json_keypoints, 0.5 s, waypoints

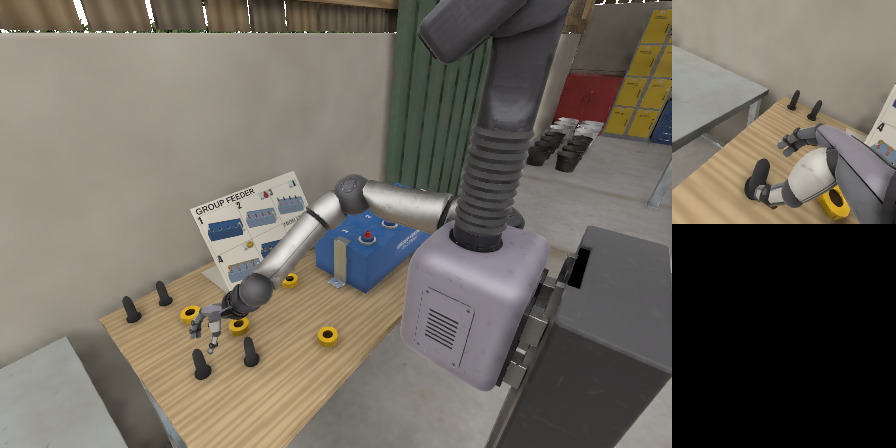R 523 219 101, 1 50 -86, 100 -2 0, 51, tips 13 7 105, 20 71 106, 5 71 106, -8 33 55. Base. Camera -46 413 713, 56 -66 -50, -76 -64 0
{"arm": {"points": [521.8, 158.1, 204.4, 487.2, 219.2, 100.7, 558.6, 218.1, 100.9], "thumb": [12.9, 6.9, 104.7], "index": [20.2, 71.3, 105.8], "middle": [5.4, 70.6, 105.6], "ring": [-8.3, 33.5, 55.1]}, "base": [0.0, 0.0, 0.000]}

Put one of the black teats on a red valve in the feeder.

{"arm": {"points": [527.3, 164.6, 186.9, 496.9, 225.6, 83.2, 559.9, 224.6, 83.3], "thumb": [12.9, 10.9, 104.7], "index": [20.2, 68.3, 105.8], "middle": [5.5, 65.6, 105.6], "ring": [-8.3, 33.3, 54.3]}}
